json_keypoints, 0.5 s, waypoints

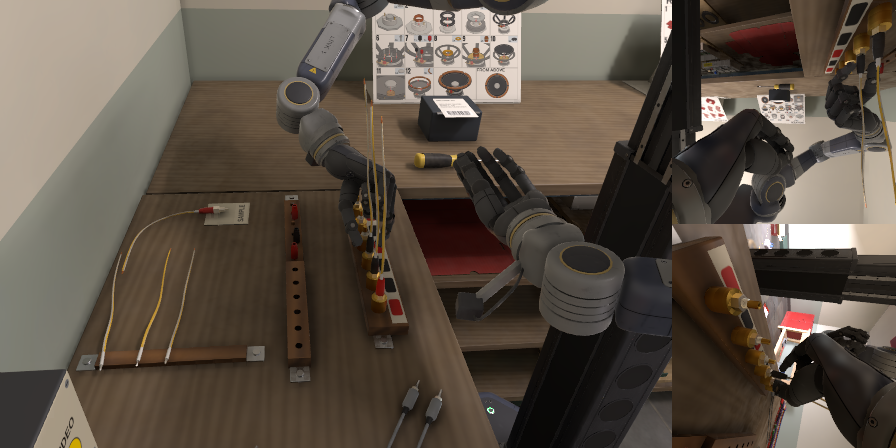R 314 -45 66, 12 78 -62, -99 15 -1, 8, tips 14 30 124, 15 63 125, 6 44 65, -10 41 59, -22 40 53. L 202 -14 196, 34 -82 46, 48 57 66, 0, tips 15 -41 123, 22 -51 126, 4 -50 125, -12 -51 122, -27 -53 109. Base. Camera 466 542 493, -14 -82 -56, -99 15 3
{"right": {"points": [299.9, -138.4, 139.9, 328.1, -46.9, 66.2, 300.2, -42.8, 66.0], "thumb": [14.2, 30.0, 124.5], "index": [15.2, 62.8, 125.4], "middle": [6.4, 43.8, 65.4], "ring": [-9.7, 41.2, 58.6], "little": [-21.7, 40.1, 53.4]}, "left": {"points": [161.2, 84.7, 140.9, 206.6, -7.9, 203.0, 196.9, -19.4, 189.7], "thumb": [14.6, -41.3, 123.5], "index": [21.5, -50.9, 125.7], "middle": [4.5, -49.7, 124.6], "ring": [-12.3, -51.1, 121.7], "little": [-27.4, -52.9, 109.4]}, "base": [0.0, 0.0, 0.000]}

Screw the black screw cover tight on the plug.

{"right": {"points": [387.2, -103.9, 139.9, 324.7, -31.3, 66.3, 306.6, -52.2, 66.3], "thumb": [14.8, 29.8, 124.4], "index": [14.9, 62.2, 125.2], "middle": [6.5, 43.6, 73.7], "ring": [-9.7, 40.5, 65.9], "little": [-21.1, 39.2, 58.8]}, "left": {"points": [161.3, 85.6, 140.8, 206.5, -7.0, 203.0, 196.9, -18.5, 189.7], "thumb": [14.7, -43.6, 122.9], "index": [20.7, -47.7, 124.7], "middle": [4.5, -49.2, 124.4], "ring": [-12.3, -51.3, 121.7], "little": [-27.1, -53.0, 109.3]}, "base": [0.1, 0.0, 0.000]}
